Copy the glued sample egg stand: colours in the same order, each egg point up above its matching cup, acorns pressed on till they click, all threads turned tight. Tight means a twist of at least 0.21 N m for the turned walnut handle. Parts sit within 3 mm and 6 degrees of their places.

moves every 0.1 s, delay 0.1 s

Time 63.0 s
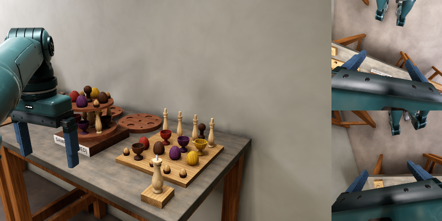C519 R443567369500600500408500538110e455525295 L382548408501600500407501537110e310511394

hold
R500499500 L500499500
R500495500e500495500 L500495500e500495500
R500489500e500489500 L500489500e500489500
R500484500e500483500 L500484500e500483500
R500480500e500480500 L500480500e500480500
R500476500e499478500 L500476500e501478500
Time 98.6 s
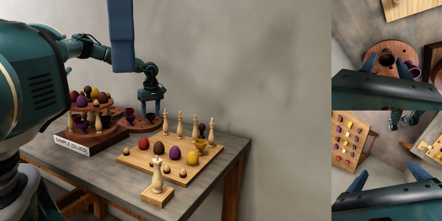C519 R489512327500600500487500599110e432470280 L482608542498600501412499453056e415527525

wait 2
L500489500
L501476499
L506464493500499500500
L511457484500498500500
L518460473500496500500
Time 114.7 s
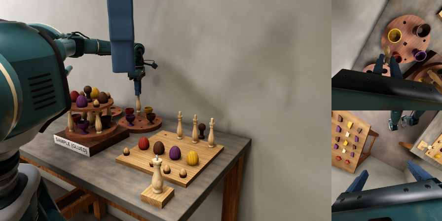C519 R489512327500600500487500599110e432470280 L465591572500600500479500402018e407526526

L500508500
L500505500
hold
hold
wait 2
L500502500
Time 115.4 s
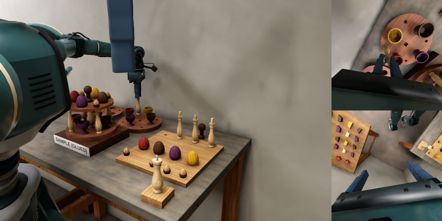C519 R489512327500600500487500599110e432470280 L465594572500600500479500402018e407526526

L500504500500500500514
hold
L500501500
hold
hold
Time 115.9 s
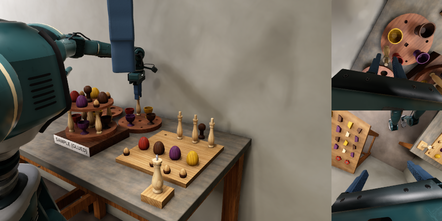C519 R489512327500600500487500599110e432470280 L465595572500600500479500402032e408526526

hold
L500490500
L501478499
L504466494
L509460487
L517462477
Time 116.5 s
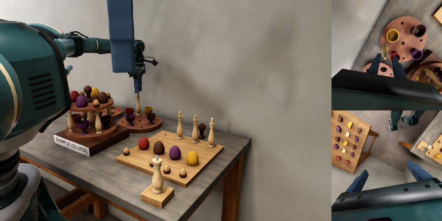C519 R489512327500600500487500599110e432470280 L467582569500600500479500402032e406525526

L523468469500500500503
L527476463
L529482460
L530488457
L531491457
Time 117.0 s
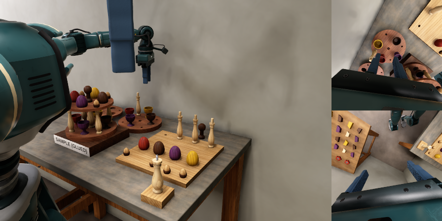C519 R489512327500600500487500599110e432470280 L481569550500600501479501402035e411524526

L531495457
L531497457e524492497
L530500457499500500503
L531501457
L531505456
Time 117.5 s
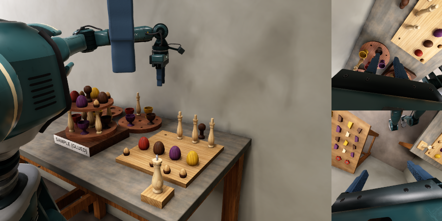C519 R489512327500600500487500599110e432470280 L498568526500600500479500402038e423520524

L531507457
L529512459
L527517461
L521523470
L514526481
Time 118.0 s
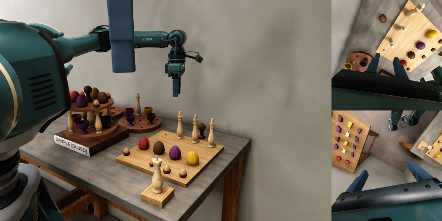C519 R489512327500600500487500599110e432470280 L513576506500600500479500402038e439521520

L506524492
L502519498
L500511500
hold
hold
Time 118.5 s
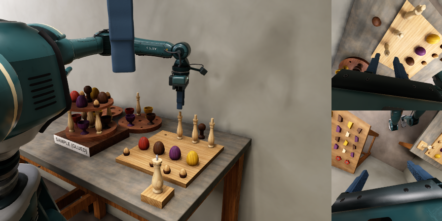C519 R489512327500600500487500599110e432470280 L515584503500600500479500402038e441523519

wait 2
L500507500e502498499
L500515499
L499519499
L499521500
L500519500
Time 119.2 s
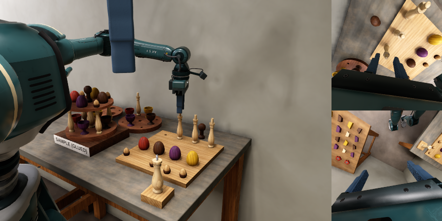C519 R489512327500600500487500599110e432471280 L514590503500600500479500402038e442525519

L500514500
L500507500
L500502500
hold
L500500500500500500471
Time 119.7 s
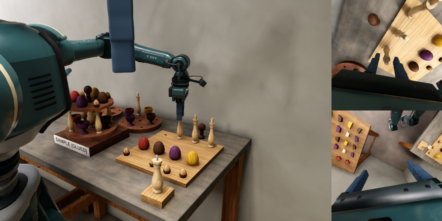C519 R489512327500600500487500599110e432471280 L515595503500600500479500402038e442526519

hold
hold
hold
hold
hold
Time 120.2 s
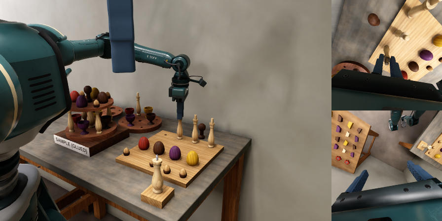C519 R489512327500600500487500599110e432471280 L514595503500600500479500402018e442526519

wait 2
L499489500
L496477503
L484469511500503500500
L471468520500507500500
L463470526500512500500
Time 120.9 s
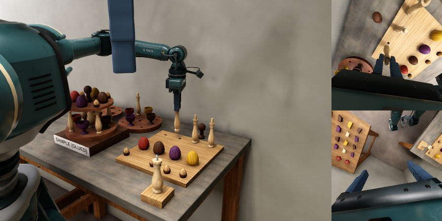C519 R490512327500600500487500599110e432471280 L508583508501600500474500403018e434523522

L460473528500516501500
L460476528500518501500
L462479527500519501500
L462481526500519501500
L463483526500519501500
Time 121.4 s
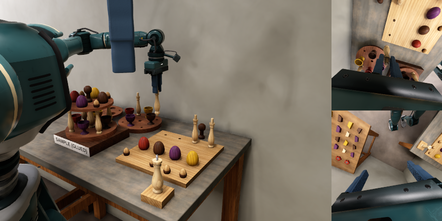C519 R489512327500600500487500599110e432471280 L487571522500600500445500417018e412524526

L463486526500519501500
L463488526500519500500
L462491527500519500500
L461495528500519501500
L460502528500519501500
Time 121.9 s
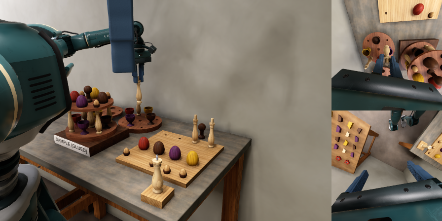C519 R489512327500600500487500599110e432471280 L466565537500600500419500441018e394527524

L459511528500519501500e469511491
L464526525500519500500
L473538519500517500500
L483541512501511501500
L492537505
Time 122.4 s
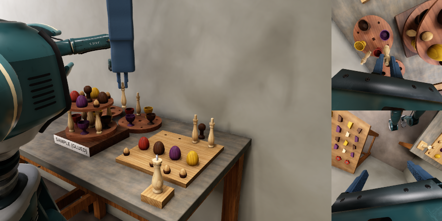C519 R489512328500600500487500599110e432470280 L450580548500600500405500468018e381531520

L497530502500501500500e496503498
L499522501
L500511500
L500504499
hold
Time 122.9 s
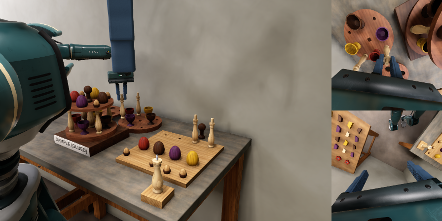C519 R489512327500600500487500599110e432470280 L449590548500600500405500469018e380531519

hold
hold
L500504500
L499508499
L499509499
L499508499
